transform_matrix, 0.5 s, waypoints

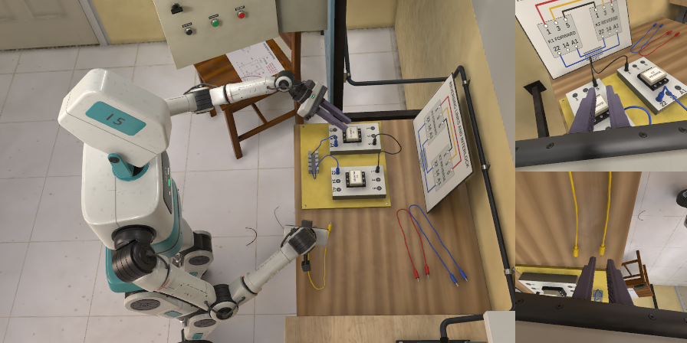R 531 -76 65, 16 52 -84, -95 30 1, 20. L 723 264 135, 71 -47 -53, -55 -84 0, 20. Base. Camera 424 -863 1708, -1 54 -84, 98 -14 -11
right matrix: -0.254 -0.954 0.159 0.531 -0.800 0.300 0.520 -0.076 -0.544 0.005 -0.839 0.065; gripper: 0.020
left matrix: 0.444 -0.549 0.708 0.723 -0.290 -0.836 -0.466 0.264 0.848 0.002 -0.530 0.135; gripper: 0.020
base: 0.000 0.000 0.000

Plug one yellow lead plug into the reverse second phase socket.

right matrix: -0.239 -0.959 0.153 0.535 -0.804 0.284 0.522 -0.065 -0.544 0.002 -0.839 0.015
left matrix: 0.444 -0.547 0.709 0.722 -0.290 -0.837 -0.465 0.264 0.848 0.001 -0.530 0.134
